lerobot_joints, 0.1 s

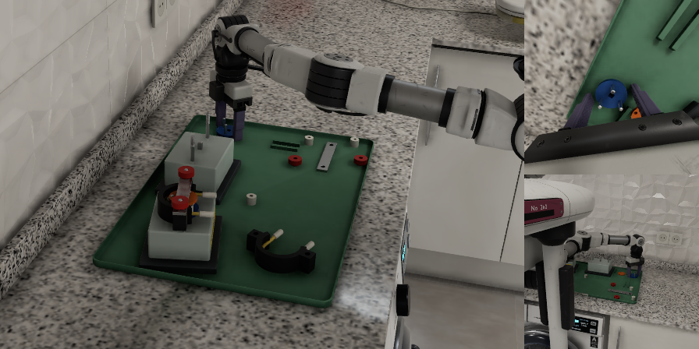R joints -11 95 100 56 80 85 85, 881 -195 918, 0 0 -100, -77 64 0, 68. Torso joints 662. Base. Camera 255 1425 1762, 28 -83 -48, -94 -34 5
{"j1.pos": -10.6, "j2.pos": 95.0, "j3.pos": 99.8, "j4.pos": 55.9, "j5.pos": 80.4, "j6.pos": 84.6, "j7.pos": 85.2, "grip.pos": 61, "t1.pos": 662.3, "forward.pos": 0.0, "left.pos": 0.0, "turn_left.pos": 0.0}

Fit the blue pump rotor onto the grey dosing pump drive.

{"j1.pos": -10.4, "j2.pos": 95.0, "j3.pos": 99.8, "j4.pos": 55.5, "j5.pos": 80.3, "j6.pos": 84.8, "j7.pos": 85.4, "grip.pos": 25, "t1.pos": 662.3, "forward.pos": 0.0, "left.pos": 0.0, "turn_left.pos": 0.0}
